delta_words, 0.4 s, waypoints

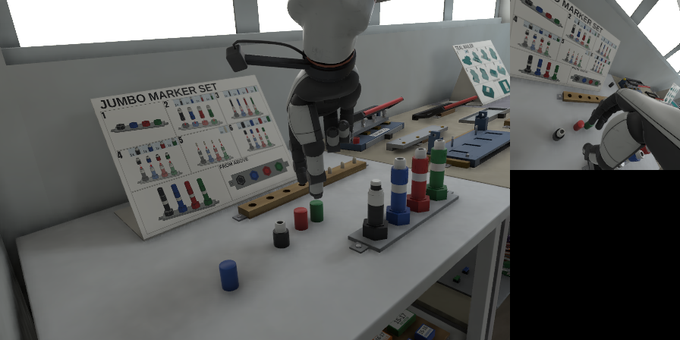R 75 204 535, 3 100 0, 0 0 100, 42, tips 21 35 176, 34 98 178, 9 98 178, -14 57 94, -31 55 84. Base. Camera 1167, -3 32 95, 100 10 0

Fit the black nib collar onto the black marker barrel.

R left 50 down 28 near 9 ccw 29 tipleft 2 open 1t500500500i500501500r500500500l501500500 B500500500
